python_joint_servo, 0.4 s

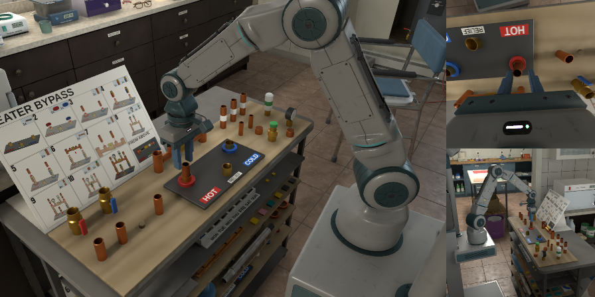R joints -24 26 -18 107 10 49 7, 535 79 103, 0 0 -100, 11 99 0, 34. Torso joints 430. Base. Camera 55 705 696, 41 -71 -58, -86 -51 2
arm.servo_j([-0.414, 0.449, -0.312, 1.862, 0.178, 0.854, 0.119])
arm.gripper.move(0.034)
torso.move(0.430)
base.move(0.000, 0.000, 0.000)

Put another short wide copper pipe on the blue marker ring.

arm.servo_j([-0.537, 0.479, -0.285, 1.790, 0.166, 0.893, 0.284])
arm.gripper.move(0.042)
